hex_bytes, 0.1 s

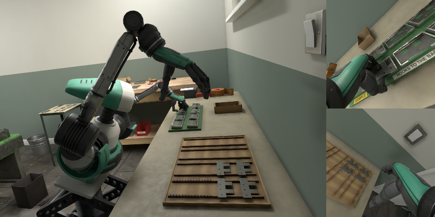R 39 130 627, -1 100 0, 99 1 -17, 96, tips 15 -12 123, 21 106 124, 4 106 125, -13 107 122, -28 104 102. L 63 431 1532, 1 100 2, -98 1 20, 16, tips 17 -25 106, 17 -68 107, 6 -43 74, -10 -40 65, -21 -39 58. Base. Camera 1304, -3 25 97, 99 13 0

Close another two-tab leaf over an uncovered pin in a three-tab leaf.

8008008008008008000008008008008008008008008008008008008008008008008068137FD800800800D57800800800800800800800800800800800800800800800800800800
